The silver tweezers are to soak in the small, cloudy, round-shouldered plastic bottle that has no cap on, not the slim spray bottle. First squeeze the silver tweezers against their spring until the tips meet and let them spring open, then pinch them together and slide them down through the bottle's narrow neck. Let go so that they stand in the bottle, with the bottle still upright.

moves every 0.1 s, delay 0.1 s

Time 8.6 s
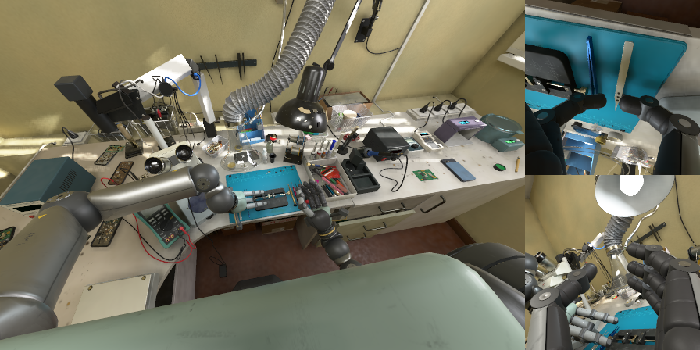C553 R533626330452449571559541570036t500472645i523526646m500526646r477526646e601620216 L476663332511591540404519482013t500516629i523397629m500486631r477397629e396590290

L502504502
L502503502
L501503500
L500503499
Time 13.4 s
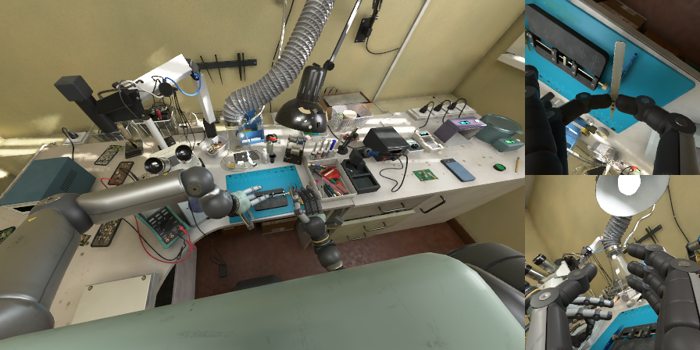C553 R530630325460446574560546566036t500472645i523526646m500526646r477526646e592623211 L484654327524587544425545452003t500512628i523413641m500492631r477418644e393591287

R495508491500503504500 L513494497499486487500
R495509492500503504500 L512495498499486487500r500502501e500516488
R495508492500503503500 L513495498499486487500
R495508492500503503500 L514495498499486487500i500499499m500506497
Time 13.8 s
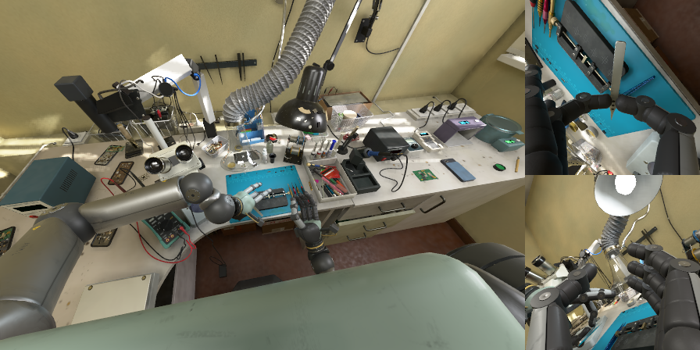C553 R528633322466445576560549563036t500472645i523526646m500526646r477526646e586624208 L489652326530582548447556436003t500513628i523415643m500492631r477421645e393597282

R495508492500503503500 L514494498500486487500
R495507493500503503500 L515494499500486487500
R495506493500503503500 L515494500499486487500t500496498i500502501
R496505495500502503500 L517493500499486487500
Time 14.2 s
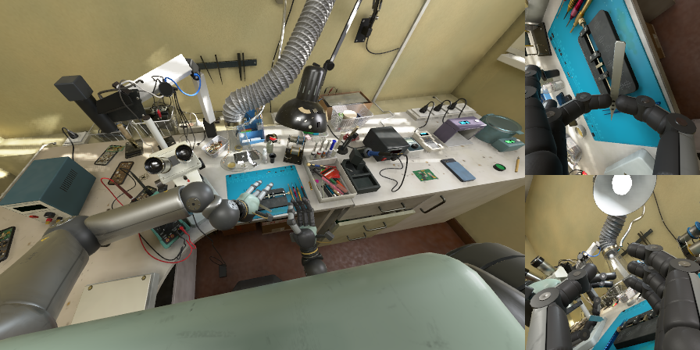C553 R526636320472443577561552560036t500472645i523526646m500526646r477526646e581625207 L495650326534577553470563428003t500512628i523415642m500492631r477422645e394602279

R496504496500502503500 L519491500499485487500
R497503497501502502500 L522489502499486487500i500503501
R497503497501502501500 L524486504499486488500
R498502498500501501500 L523482505500489490500
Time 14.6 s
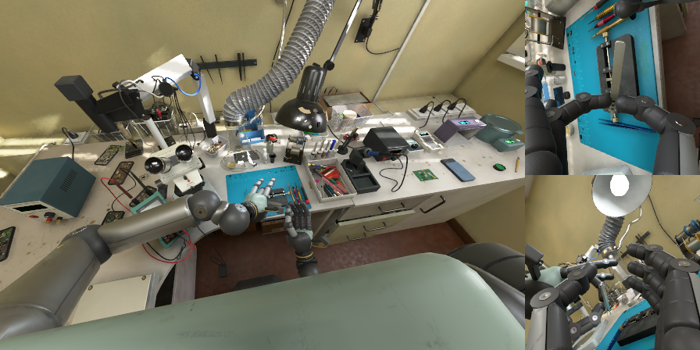C553 R525639318477442578561554558036t500472645i523526646m500526646r477526646e575626206 L505646328537571560502564423003t500512628i523418644m500492631r477422645e402610277

R498501498500501502500 L521481505500493494500i500503501e526512504
R499501498 L512487504500497497500e519508503
L504494501e507503502
Le500499501
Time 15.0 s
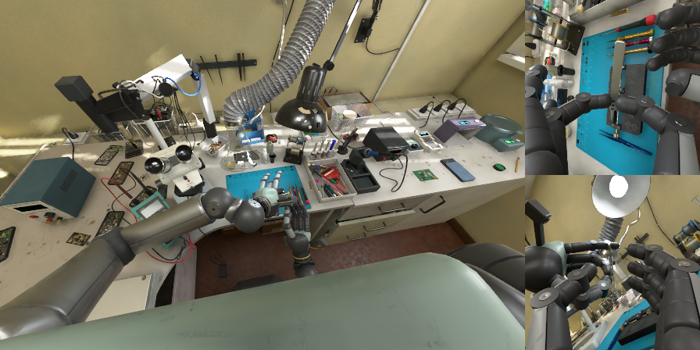C553 R524640317479442578561555557036t500472645i523526646m500526646r477526646e573627205 L512640330536568563515563424003t500512628i523421644m500492631r477422645e409614278

R499499499 L500499499
hold
hold
R497496504t500502500i500499500m500499500r500499500
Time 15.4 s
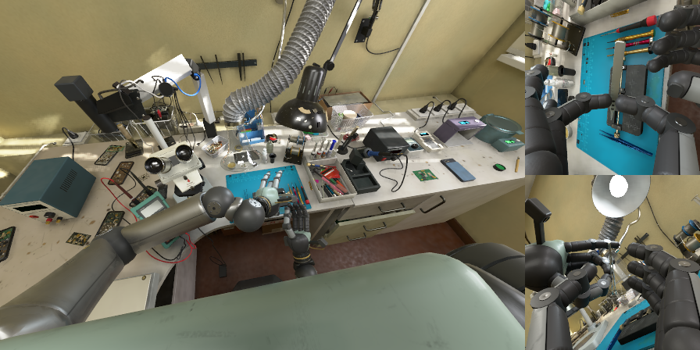C553 R524640317479442578561555557036t500472645i523526646m500526646r477526646e573627205 L512640330536568563514563424003t500512628i523421645m500492631r477422645e409614278

R494492509t500505500i500496500m500496500r500496500
R492489513t500505500
R492488514t500505500i500496500m500496500r500496500
R494489512t500505500i500496500m500496500r500496500
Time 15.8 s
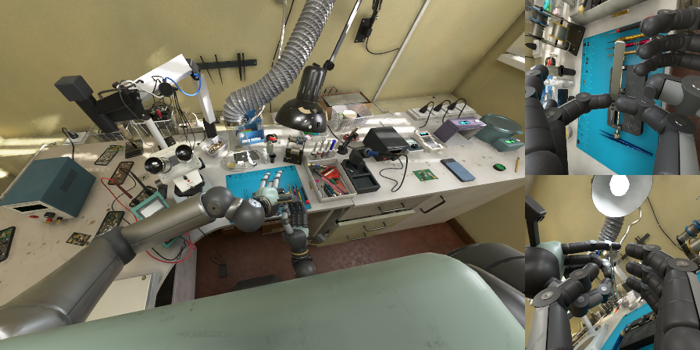C553 R521636322479442578561555557028t500476645i523522646m500522646r477522646e572628208 L512640330537568563514563424003t500512628i523421645m500492631r477422645e409614278

R496492509t500505500i500496500m500496500r500496500
R498496504t500505500i500496500m500496500r500496500
Rt500505500i500496500m500496500r500496500
Rt500505500i500496500m500496500r500496500
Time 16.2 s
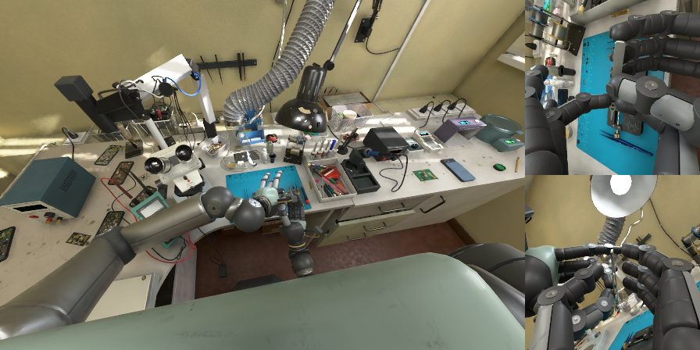C553 R520634325479442578561555557019t500482645i523518646m500518646r477518646e572629209 L512640330537568563514563424003t500512628i523421645m500492631r477422645e409614278

Rt500505500i500496500m500496500r500496500
Rt500505500i500496500m500496500r500496500
Rt500505500i500496500m500496500r500496500
Rt500505500i500496500m500496500r500496500
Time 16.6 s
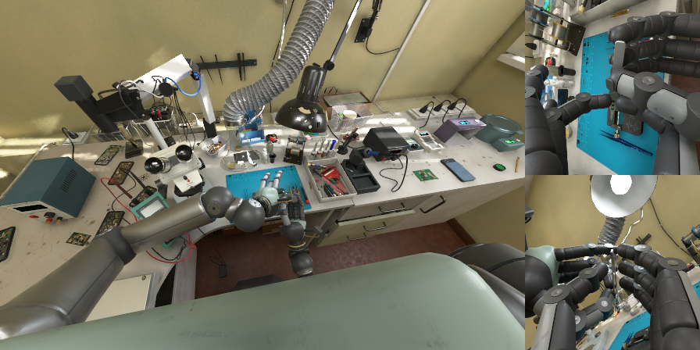C553 R520634325479442578561555557010t500486645i523514646m500514646r477514646e572629210 L512640330537568563514563424003t500512628i523421645m500492631r477422645e409614278

Rt500505500i500496500m500496500r500496500
Rt500505500i500496500m500496500r500496500
Rt500502500i500496500m500496500r500498500
Ri500500501m500499500r500499500
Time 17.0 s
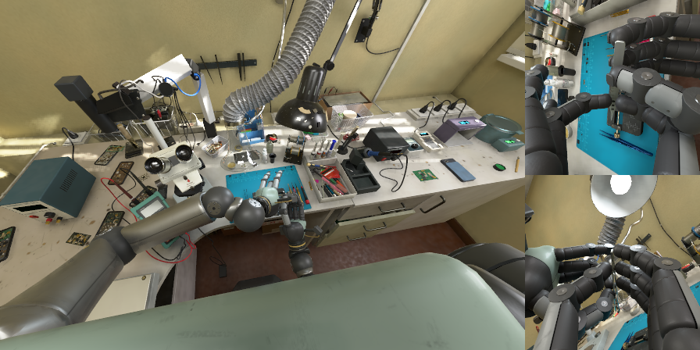C553 R520634325479442578561555557001t500491646i523510647m500510647r477510647e572629209 L512640330537568563514563424003t500512629i523421645m500492631r477422645e409614278

Rt500506497i500498499m500498499r500498499
Rt500511495i500496498m500496498r500495498
Rt500514493i500494497m500494497r500494497
Ri500494497
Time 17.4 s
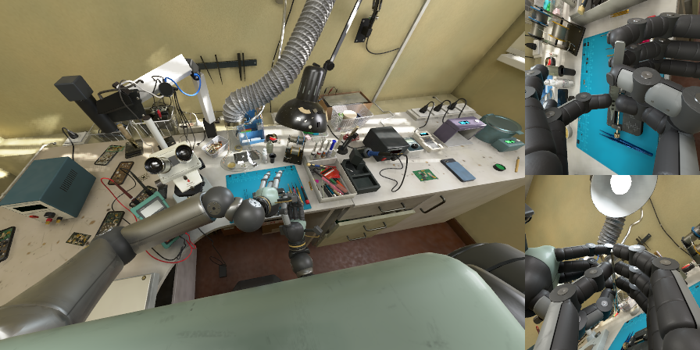C553 R520634325479442578561555557000t500492645i523509647m500509647r477509646e572629209 L512640330537568563514563424003t500512629i523421645m500492631r477422645e409614278

Ri500493497m500494497r500494498
Lt500497497m500504498
Rm500494498 Lt500499499m500501499
Lt500501500m500499500
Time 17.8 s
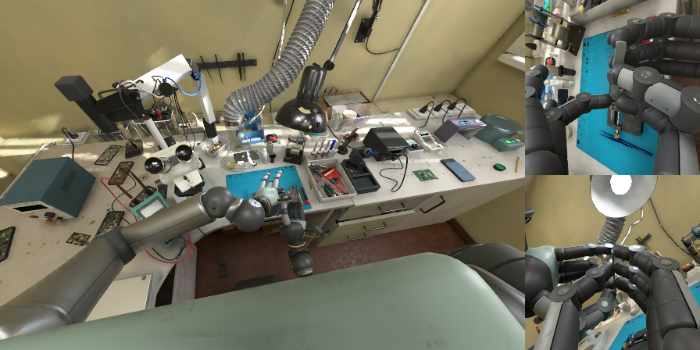C553 R520634325479442578561555557000t500493644i523509646m500509646r477508646e572629209 L512640330537568563515563424003t500513629i523421645m500492631r477422645e409613278

hold
Lt500502500m500498500
hold
Lt500504500i500489494m500494500r500489494
Li500486492r500484491
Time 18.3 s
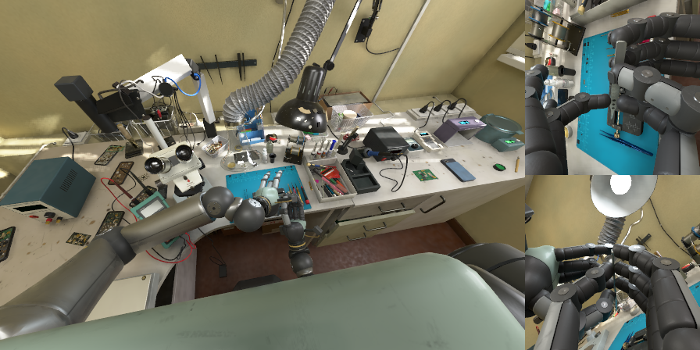C553 R520634325479442578561555557000t500494644i523509646m500509646r477508646e572629210 L512640330537568563514563424007t500514629i523421644m500490631r477422645e409614278

Lt500502500i500486492r500481489
Li500488492r500485490
R500499502 L500498498i500490493r500491493
R503501515498502496500 L498495495i500492494r500495496
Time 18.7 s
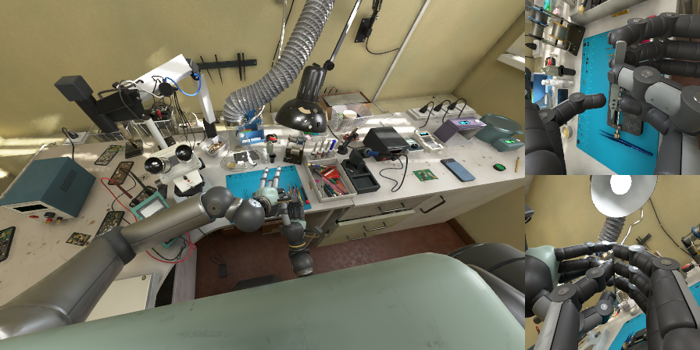C553 R520634325479442578561555557000t500494644i523509646m500509646r477508646e572629210 L512640330537568563514563424014t500517629i523404635m500485631r477401633e409614278

R506502529495504492500 L496492492r500497497
R503499538493506489500e508507520 L494489488i500498498
R499495541491507487500 L492487486
R497493536491506488500t500511495i500493497 L490488486e549543450
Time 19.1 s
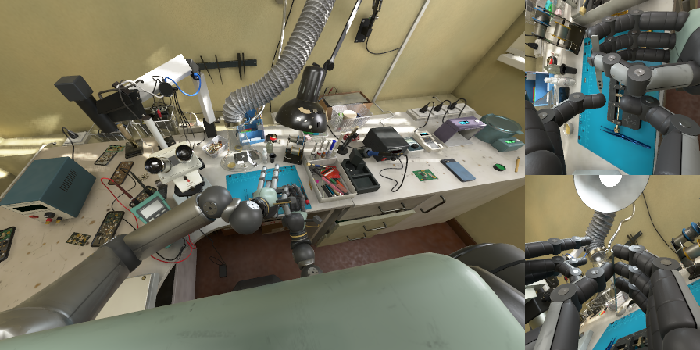C553 R521634339477451584571551549000t500494644i523509646m500509646r477508646e574632217 L510635326537568563514563424014t500517629i523398630m500485631r477398630e417623269

R496493530492505489500 L490490487i500498498e563543434
R495493529493505490500 L488495486i500497497e567534424
R494491534492506488500 L483498484499499501500e551521431
R493490539491507486500 L480501483e526509445
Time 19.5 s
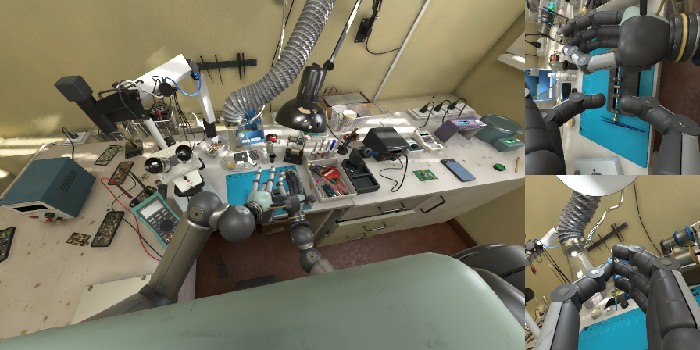C553 R519632352477463590581544539000t500493644i523509646m500509646r477508646e574634223 L507632321538568563514563424014t500517629i523400631m500485631r477398629e436636247

R491490541490508486500 L479502484500499501500e493503468
R490490542490508486500 L480505487e463501489
R490489543490507486500 L484505490501500500500e435494513
R491489544490507486500 L489505492e417483533
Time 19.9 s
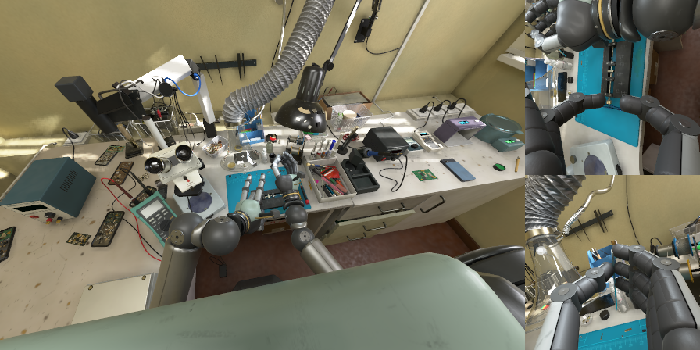C553 R515628373483482597593528522000t500494644i523509646m500509646r477508646e566638240 L498633315537568563515563424014t500517629i523400631m500485631r477398629e428638233

R491489546490508486500 L493504494501501500500e418471542
R490490548490507486500 L493504496e432466539
R491492550491506487500 L494504497500500500500e462478522
R493493549492506489500 Le487491507
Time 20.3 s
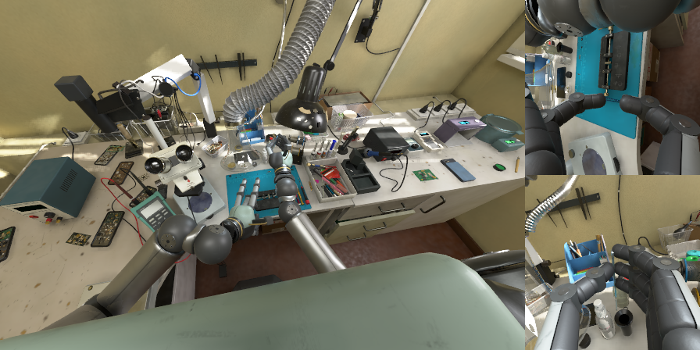C553 R511624393491499600599510509000t500494644i523509646m500509646r477508646e554638260 L494636312536568564514564424014t500517629i523400631m500485631r477398629e401626247

R496496541494504492500
R498500529497502496500
R500501515
L501499499
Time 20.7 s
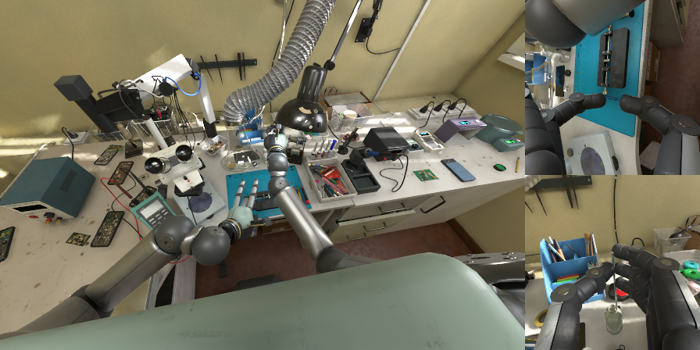C553 R509624409496507600600500504000t500494644i523509646m500509646r477508646e548635271 L494636312536568564514563424014t500517629i523400631m500485631r477398629e400625248

R501499499500500500500
hold
R500499499
R497499499
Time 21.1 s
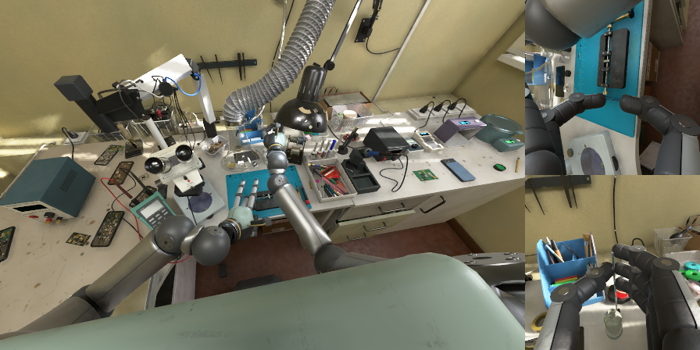C553 R509624410497507600600500503000t500494644i523509646m500509646r477508646e548634273 L494636312536568564514563424014t500517629i523400631m500485631r477398629e401626247

R496500498
R496502499
R497503500
R498503501
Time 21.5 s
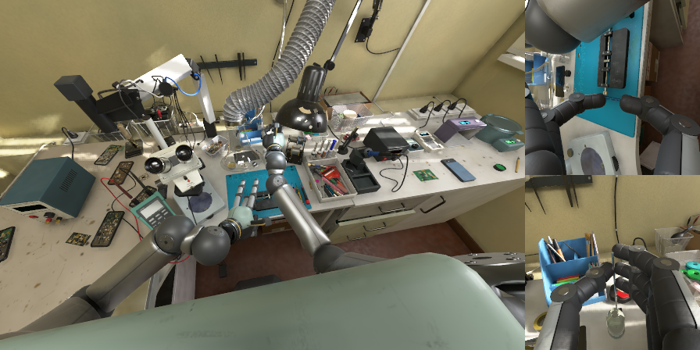C553 R508625410497507600600500503000t500494644i523509646m500509646r477508646e546634273 L494636312536568563514563424014t500517629i523400631m500485631r477398629e401626247

R499504501t500510495m500493497r500493497
R500505500
R500504499
R500505499
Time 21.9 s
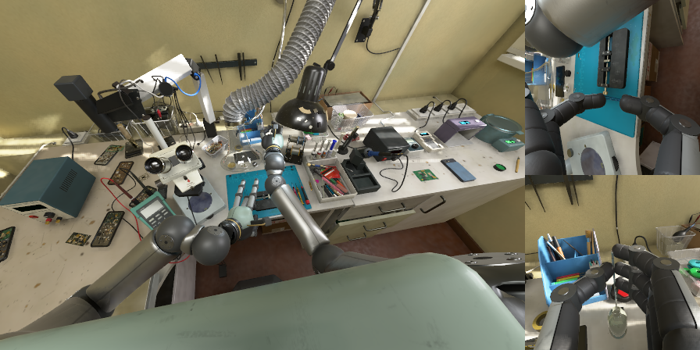C553 R507627410497507600600500503000t500493644i523509646m500508646r477508646e546634273 L494636312536568563514563424014t500517629i523400631m500485631r477398629e401626247

R500505499
R501505499
R501504500
R501504500
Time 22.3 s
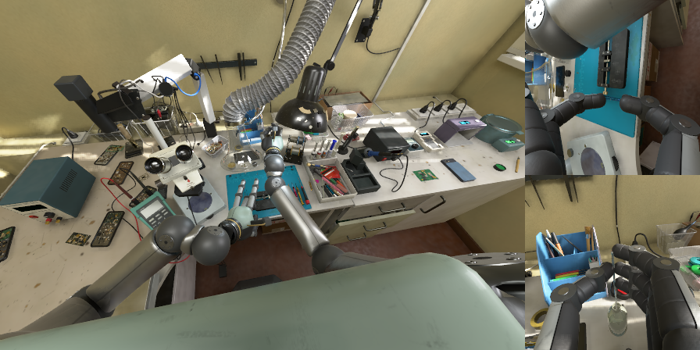C553 R507630410497507600600500503000t500493644i523509646m500508646r477508646e546634272 L494636312536568563514563424014t500517629i523400631m500485631r477398629e401626247

R500504499
R500505499
R500505499
R501504499
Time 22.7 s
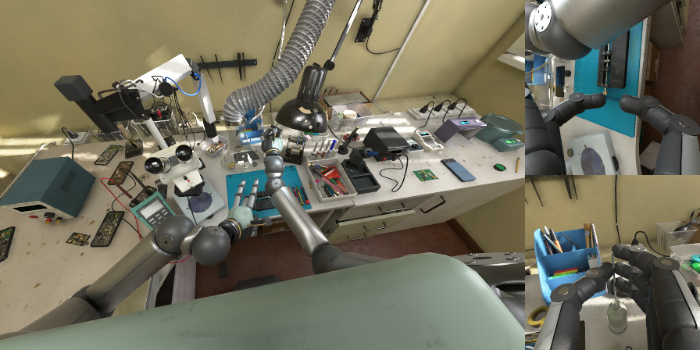C553 R507632411497507600600500503000t500493644i523509646m500508646r477508646e546634272 L494636312536568563514563424014t500517629i523400631m500485631r477398629e401626247

R501503499
R501502500
R501502500
R500502499
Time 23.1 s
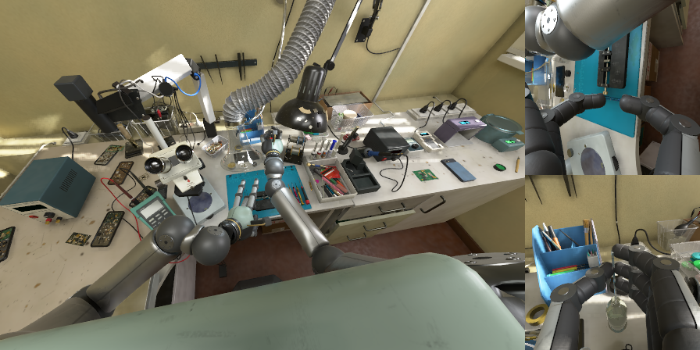C553 R507634411497507600600500503000t500493644i523509646m500508646r477508646e546634272 L494636312536568563514563424014t500517629i523400631m500485631r477398629e401626247

R500503499
R501503499
R501499499
hold
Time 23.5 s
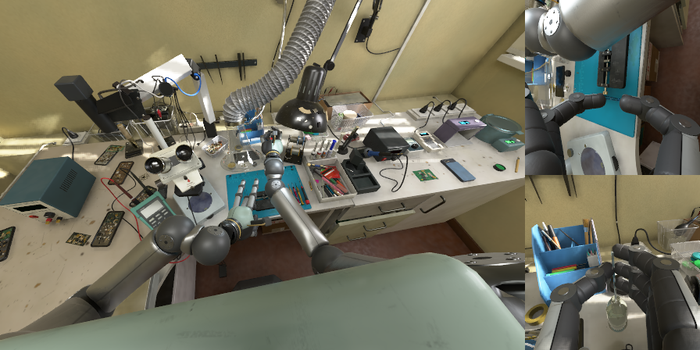C553 R507634411497506600600500503000t500493644i523509646m500508646r477508646e546634273 L494636312536568564514563424014t500517629i523400631m500485631r477398629e401626247

hold
hold
hold
hold
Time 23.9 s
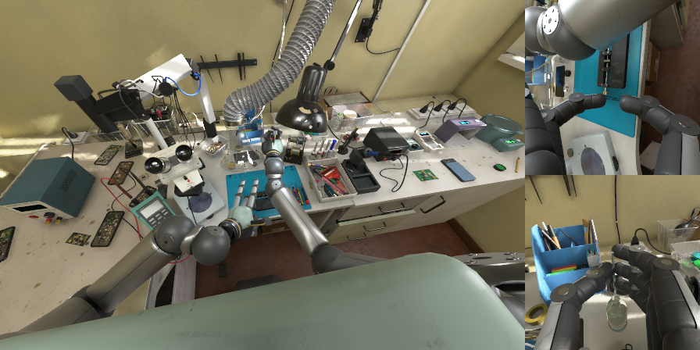C553 R507634411497507600600500503000t500493644i523509646m500508646r477508646e546634272 L494636312536568563514563424014t500517629i523400631m500485631r477398629e401626247

Rt500507497i500495498m500495498r500495498
Rt500502499i500498499m500498499r500498499
Rt500499500i500501500m500501500r500501500
hold
Ri500501500m500501500r500501500
Rt500499500i500501500m500501500r500501500
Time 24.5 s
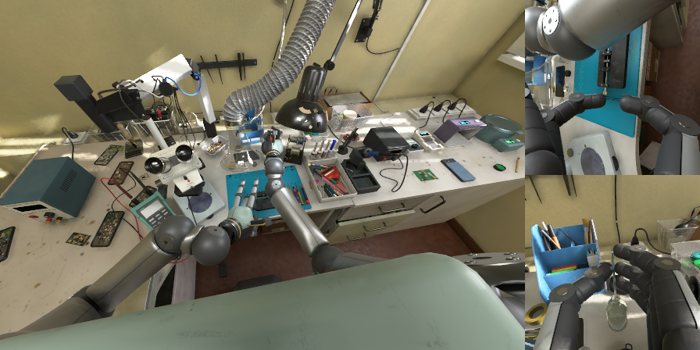C553 R507634411497507600600500503001t500492645i523510646m500510646r477510646e546634272 L494636312536568563514563424014t500517629i523400631m500485631r477398629e401626247

Rt500497500i500503500m500503500r500503500
Rt500491500i500507500m500506500r500506500
Rt500488500i500510500m500510500r500510500
Rt500487500i500512500m500512500r500512500
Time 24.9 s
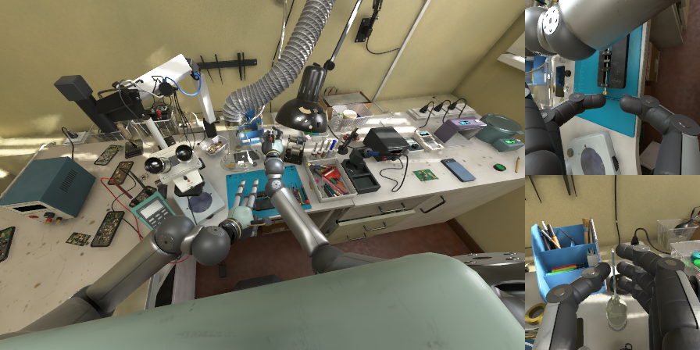C553 R507634411497507600600500503013t500485645i523516646m500515646r477515646e546634272 L494636312536568563514563424014t500517629i523400631m500485631r477398629e401626247

Rt500489500
Rt500493500i500505500m500505500r500505500
Ri500501500
hold
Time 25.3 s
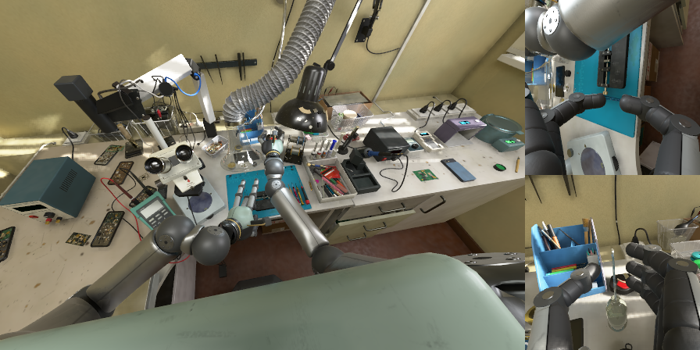C553 R507634411497507600600500503031t500475645i523524646m500524646r477524646e546634272 L494636312536568563514563424014t500517629i523400631m500485631r477398629e401626247

R500499497
R500498488
R501497477
R505493466
R509489460
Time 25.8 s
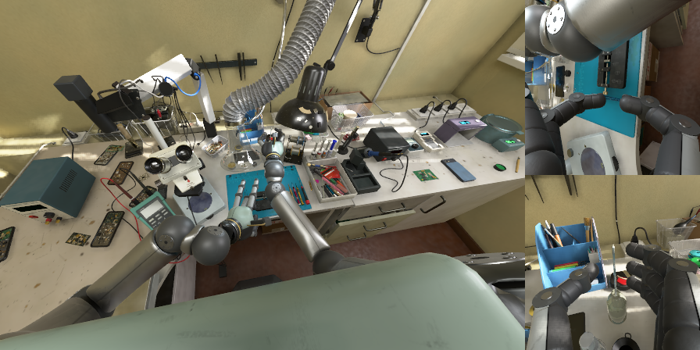C553 R507634406497507600600500503032t500474645i523524646m500524646r477524646e547635268 L494636312536568563514563424014t500517629i523400631m500485631r477398629e401626247

R516483462
R521478467e520504475
R521478477
R517482486
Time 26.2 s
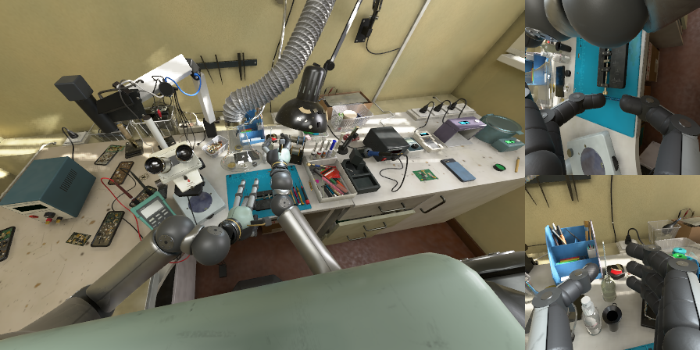C553 R515626389497507600600500503032t500474645i523524646m500524646r477524646e555639253 L494636312536568564514563424014t500517629i523400631m500485631r477398629e400625248

R510490493
R503496497
hold
hold
